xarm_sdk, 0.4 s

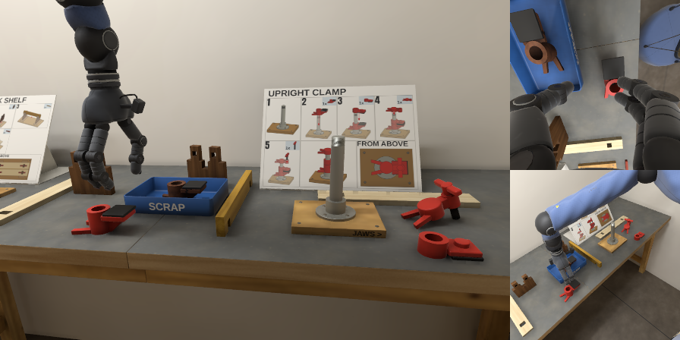R 698 269 116, 1 -1 -100, -100 -9 -1, 74, tips 0 -49 176, 15 48 178, -15 47 178. Base. Camera 241 -303 311, 85 45 -29, 46 -89 -3
arm.set_servo_cartesian([698.5, 268.8, 116.1, -179.7, -0.4, -85.1])
arm.set_gripper_position(413)
arm.move_thumb(0.0, -48.8, 176.0)
arm.move_index(15.2, 47.8, 178.1)
arm.move_middle(-15.2, 47.4, 177.8)
base.move(0.0, 0.0, 0.0)

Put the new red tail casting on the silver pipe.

arm.set_servo_cartesian([645.3, 282.4, 98.1, -180.5, 0.5, -85.1])
arm.set_gripper_position(416)
arm.move_thumb(0.0, -49.1, 176.1)
arm.move_index(15.2, 48.5, 178.2)
arm.move_middle(-15.2, 47.8, 177.8)
